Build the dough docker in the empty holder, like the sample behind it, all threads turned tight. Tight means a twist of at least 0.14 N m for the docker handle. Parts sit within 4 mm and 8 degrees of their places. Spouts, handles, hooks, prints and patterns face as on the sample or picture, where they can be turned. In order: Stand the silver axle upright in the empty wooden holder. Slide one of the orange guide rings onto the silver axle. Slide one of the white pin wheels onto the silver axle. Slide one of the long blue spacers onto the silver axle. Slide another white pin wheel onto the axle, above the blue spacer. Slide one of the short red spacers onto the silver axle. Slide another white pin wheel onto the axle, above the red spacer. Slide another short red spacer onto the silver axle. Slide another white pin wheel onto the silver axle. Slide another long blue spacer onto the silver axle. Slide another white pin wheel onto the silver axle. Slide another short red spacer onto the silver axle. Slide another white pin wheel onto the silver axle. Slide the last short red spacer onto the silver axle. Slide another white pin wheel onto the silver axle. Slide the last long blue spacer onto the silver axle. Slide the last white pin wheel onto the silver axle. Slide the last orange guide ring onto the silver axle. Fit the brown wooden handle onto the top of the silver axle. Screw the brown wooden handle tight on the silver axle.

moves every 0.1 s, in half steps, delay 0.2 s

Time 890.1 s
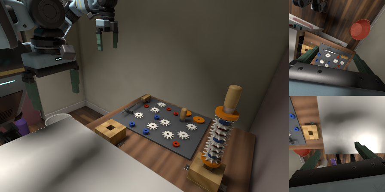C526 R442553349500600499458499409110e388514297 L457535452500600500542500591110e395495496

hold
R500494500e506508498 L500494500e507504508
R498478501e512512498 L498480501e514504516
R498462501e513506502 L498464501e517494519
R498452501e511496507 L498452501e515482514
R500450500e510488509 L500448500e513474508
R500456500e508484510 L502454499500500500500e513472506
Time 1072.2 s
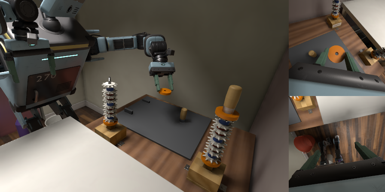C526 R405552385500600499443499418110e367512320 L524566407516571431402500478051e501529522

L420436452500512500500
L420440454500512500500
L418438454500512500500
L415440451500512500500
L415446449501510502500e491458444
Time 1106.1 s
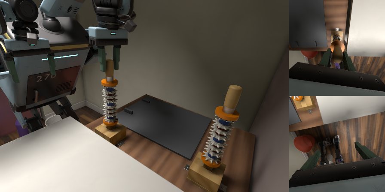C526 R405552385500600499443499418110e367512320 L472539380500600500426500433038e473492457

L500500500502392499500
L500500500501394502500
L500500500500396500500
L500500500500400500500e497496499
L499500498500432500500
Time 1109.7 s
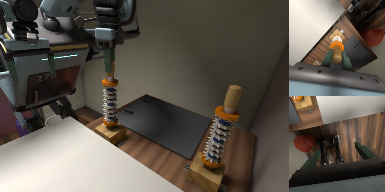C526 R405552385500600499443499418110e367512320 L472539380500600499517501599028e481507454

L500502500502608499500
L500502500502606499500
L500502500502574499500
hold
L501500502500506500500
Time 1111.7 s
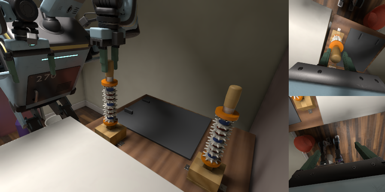C526 R405552385500600499443499418110e367512320 L472539380500600500550500587038e481506454

L500500500500392500500
L500498500500392500500
L500500500501392502500
L500500500501394502500
L500500500500394500500e491480505
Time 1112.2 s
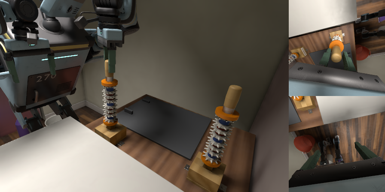C526 R405552385500600499443499418110e367512320 L472539380500600500445500584038e479502455

L499500498500392500500
L498500501500392500500
L500500500500392500500
L500500500500392500500e486478503
L500500500500392500500
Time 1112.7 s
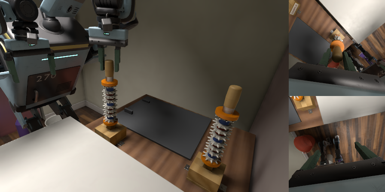C526 R405552385500600499443499418110e367512320 L472540380500600500400500499038e477498456

L500500500501392502500
L500500500501392502500
L500498500500392500500
L500500500500392500500e479476501
L500500500501394502500
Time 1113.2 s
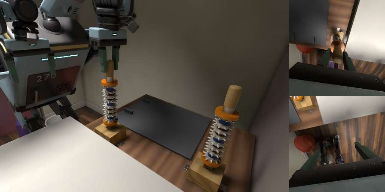C526 R405552385500600499443499418110e367512320 L472540380500600500447500415038e474493457

L500500500501392502500
L500500500500392500500
L500500500502396499500
L500500500502430499500
L499500498500470500500
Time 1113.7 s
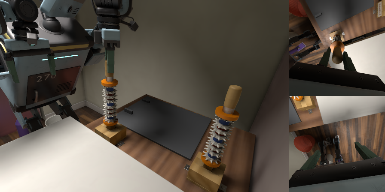C526 R405552385500600499443499418110e367512320 L472540380500600500543500410038e469487458

L500500500
L500500500500500500462
hold
hold
hold
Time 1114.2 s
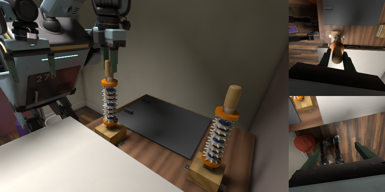C526 R405552385500600499443499418110e367512320 L472540380500600500569500428037e467486457

L500500500500504500500
L500500500500534500500e522518503
L501500502500574500500e549546500
L501500502500594500500
L503500501501600502500
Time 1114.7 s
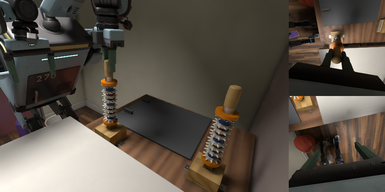C526 R405552385500600499443499418110e367512320 L472540380501600500555500417028e468487457

L500500500500600500500
L498500501500600500500
L500500500500600500500
L501500502500600500500
L501500502500600500500
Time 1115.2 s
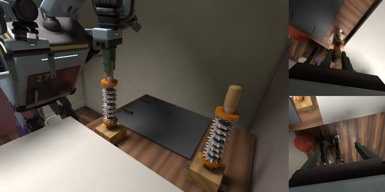C526 R405552385500600499443499418110e367512320 L472540380501600500467500406028e476496457

L498500501500600500500
L500500500500602500500e505510496
L500500500500602500500
L500500500500600500500
L498500501500600500500
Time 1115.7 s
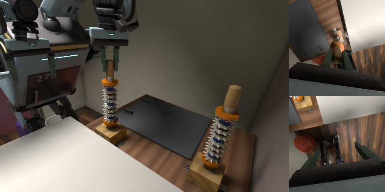C526 R405552385500600499443499418110e367512320 L472540380500600500408500462028e478500456

L500500500500600500500
L501500502500602500500
L500500500500602500500e503510497
L498500501502600499500
L498500501502600499500
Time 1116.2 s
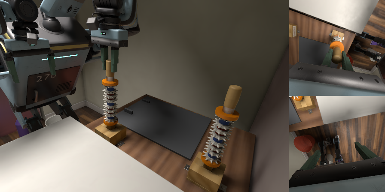C526 R405552385500600499443499418110e367512320 L472540380500600499419500559028e480504455

L501500502500598500500
L501500502500582500500
L501500502500564500500
L500500500502554499500
L500500500502550499500
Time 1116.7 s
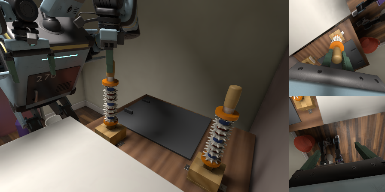C526 R405552385500600499443499418110e367512320 L472540380500600499490501600028e481507454

L500500500502550499500
L500500500500550500500e497492503
L501500502500550500500e496482506
L501500502500548500500
L500500500500550500500
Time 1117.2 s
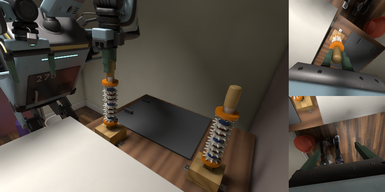C526 R405552385500600499443499418110e367512320 L472540380500600500532500595028e481508454

L500500500502550499500
L500500500500540500500
L500500500500490500500
hold
L500500500500490500500
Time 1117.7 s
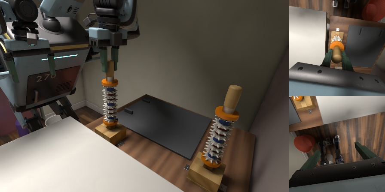C526 R405552385500600499443499418110e367512320 L472540380500600500567500574028e481507453

hold
hold
L501500502500500500528
L501498502
L500488500
L499474498
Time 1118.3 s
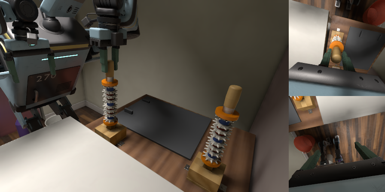C526 R405552385500600499443499418110e367512320 L472540380500600500560500580041e481507454

L500450500
L501432508
L505440539
L510464573
L516482594e546480588
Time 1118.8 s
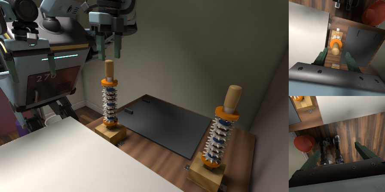C526 R405552385500600499443499418110e367512320 L473530381500600500560500580056e478503453

L517492596e538476597
L513496591
L509498581
L508500561
L507500538502500499500
